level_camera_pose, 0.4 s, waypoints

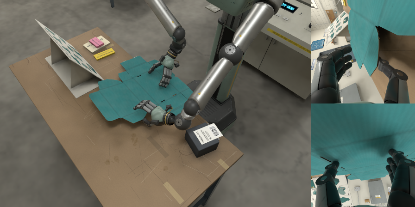R 14 1026 984, -52 74 -43, 54 -10 -84, 121, tips 0 -71 145, 23 69 147, 0 68 147, -23 68 147. L -67 975 697, -82 35 45, 17 90 -40, 57, tips 0 38 145, 23 -36 147, 0 -36 147, -23 -36 147. Base. Camera 1053, 1 79 61, 100 -1 0
R504757496448574457554490416121t500500500i500500500m500500500r500500500 L483744424418535545517590460057t500500500i500500500m500500500r500500500 B500500500

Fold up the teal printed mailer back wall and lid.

R504758496450575457554488417118t500502500 L490733430426536557494580441055t500499500
